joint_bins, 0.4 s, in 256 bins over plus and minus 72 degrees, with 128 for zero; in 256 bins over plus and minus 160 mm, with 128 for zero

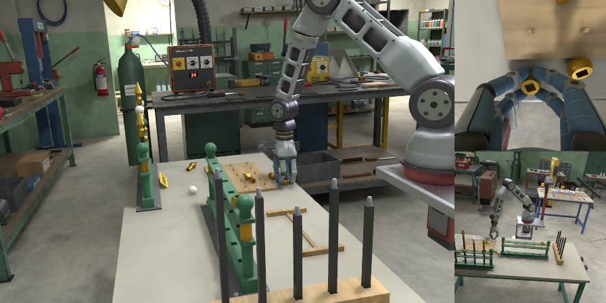R joints 52 42 118 1 19 38, 577 -378 21, 0 0 -100, 0 -100 0, 4, tips 19 -9 145, 18 11 145, -18 14 146, -18 -13 146. Torso joints 406. Base. Camera 1014 917 505, -18 -95 -26, -98 20 -5

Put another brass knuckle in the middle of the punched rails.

119 111 132 128 141 127 0 128 128 128 128 128 128 128 128 128 128 128 128 128 128 128 128
